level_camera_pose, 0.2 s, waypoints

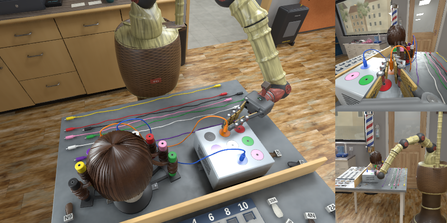R 201 535 429, -81 4 -59, -59 0 81, 12. Base. Camera 674, -2 74 68, 100 2 0
R550634357419504441441500581012 B500500500

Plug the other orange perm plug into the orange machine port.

R550636357419504441441500581000
